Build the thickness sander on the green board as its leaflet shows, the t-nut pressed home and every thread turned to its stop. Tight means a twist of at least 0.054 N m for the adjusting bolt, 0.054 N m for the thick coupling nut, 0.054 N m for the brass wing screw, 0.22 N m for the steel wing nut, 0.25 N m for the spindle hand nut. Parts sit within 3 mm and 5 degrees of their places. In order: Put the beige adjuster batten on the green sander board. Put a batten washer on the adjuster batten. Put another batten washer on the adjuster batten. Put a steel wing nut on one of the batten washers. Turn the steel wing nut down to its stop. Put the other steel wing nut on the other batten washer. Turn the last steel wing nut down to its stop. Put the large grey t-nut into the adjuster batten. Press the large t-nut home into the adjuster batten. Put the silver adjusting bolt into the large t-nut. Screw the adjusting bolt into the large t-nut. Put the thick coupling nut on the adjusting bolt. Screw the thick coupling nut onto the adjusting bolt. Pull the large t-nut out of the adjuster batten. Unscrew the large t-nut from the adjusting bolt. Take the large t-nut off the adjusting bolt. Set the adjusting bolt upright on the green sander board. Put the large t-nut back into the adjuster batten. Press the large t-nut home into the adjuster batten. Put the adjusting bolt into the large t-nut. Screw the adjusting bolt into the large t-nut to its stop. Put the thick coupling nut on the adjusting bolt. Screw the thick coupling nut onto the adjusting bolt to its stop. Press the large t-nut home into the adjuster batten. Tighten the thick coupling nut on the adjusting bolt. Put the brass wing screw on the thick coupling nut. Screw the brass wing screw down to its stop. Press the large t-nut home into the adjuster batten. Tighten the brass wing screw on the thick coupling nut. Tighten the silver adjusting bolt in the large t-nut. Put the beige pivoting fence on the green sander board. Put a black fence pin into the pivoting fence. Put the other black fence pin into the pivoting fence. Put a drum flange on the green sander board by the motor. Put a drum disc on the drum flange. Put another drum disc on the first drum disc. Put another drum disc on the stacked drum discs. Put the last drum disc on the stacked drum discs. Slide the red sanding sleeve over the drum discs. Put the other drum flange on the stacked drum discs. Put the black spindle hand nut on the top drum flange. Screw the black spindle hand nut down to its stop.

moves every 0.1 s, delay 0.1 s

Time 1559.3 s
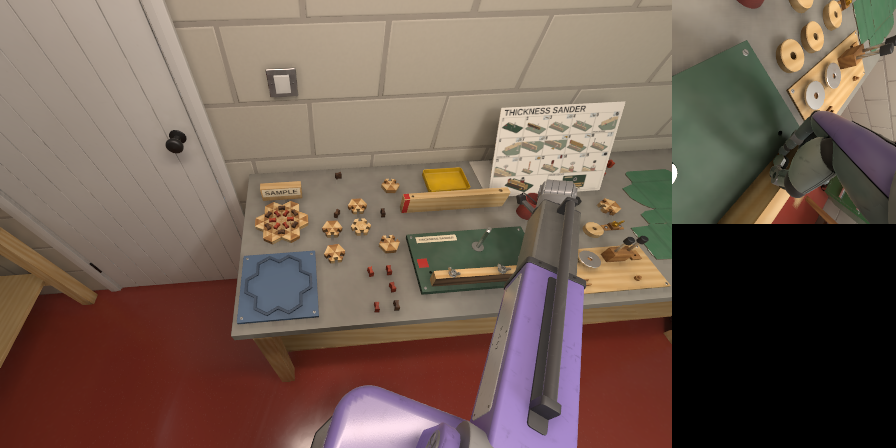C552 R631694363458580458588547502003t515532622i516564622m506536587r492531578l482532570e615636359

R491498498504499452500t501512496m500498496r500499496l502499496
R491500498504499451500m500498496r500499496l502500496
R491502498504499451500m500498496r500499496l501499496
R493502499503499461500m500499496r500499496l501499496
R495501500502499478500t501509497i501491498m500499496r500499496l501499496
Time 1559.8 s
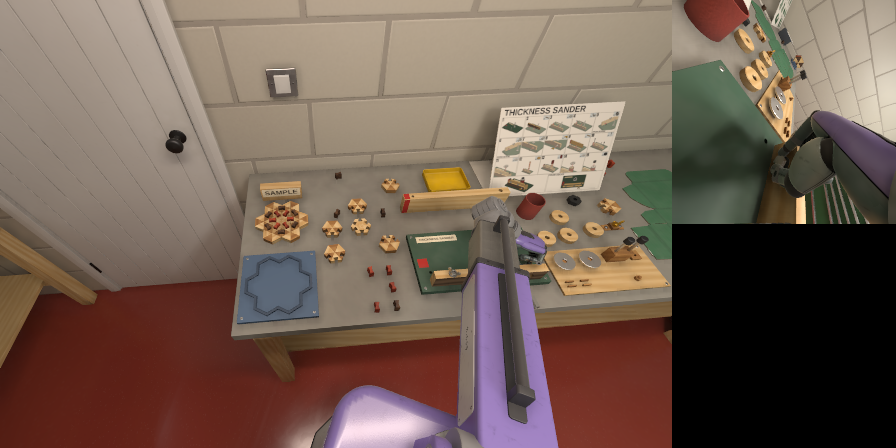C552 R630695362527589462596472502000t515534621i516561622m506533580r492529573l484531564e582650354

Ri501491498m500499496r500499496
Rt501507498i501492498m500499496r500499496l500500498
Ri501493498m500499496r500500496
Rt501505499i501495499m500500498r500500498
Rt500502500i500498500m500500501r500500501
R500499499500500503500t500499500i500499500m500500502
